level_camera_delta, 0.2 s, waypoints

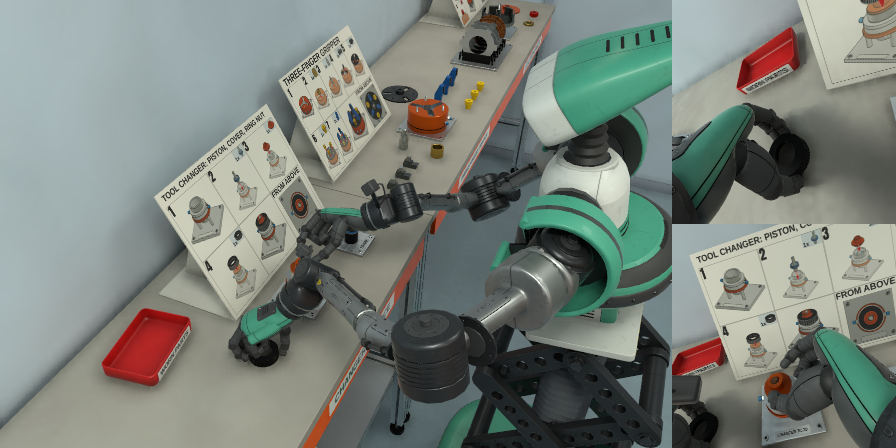R -55 851 1037, -61 62 -49, -64 -3 76, 20, tips 15 22 124, 15 71 125, 6 44 74, -10 40 66, -21 39 60. L -138 951 862, 0 100 0, 100 0 7, 55, tips 15 -11 124, 24 -81 125, 6 -81 125, -10 -43 56, -22 -42 51. Base. Camera 966, 0 60 80, 100 0 0

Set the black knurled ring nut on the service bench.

R496502498502500501501t500500500i500500500m500500500r500500499l500500500 L500501500500500500503t500502500i500498500m500499500r499500500l501501501 B500500500
